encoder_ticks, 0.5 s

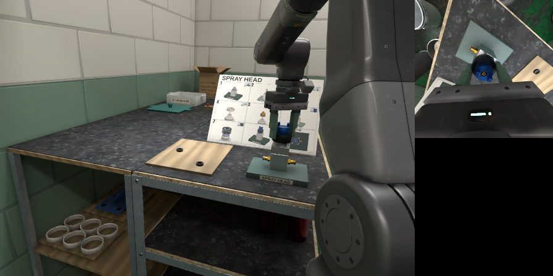R joints 4 30 86 0 63 167, 528 -99 1038, 0 0 -100, -15 99 0, 52. Torso joints 491. Base. Camera -134 236 1237, 94 -16 -30, -16 -99 3
2095,2391,3032,2047,2768,3951,52,491,0,0,2048

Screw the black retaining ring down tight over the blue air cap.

2095,2391,3031,2047,2770,3953,65,491,0,0,2048
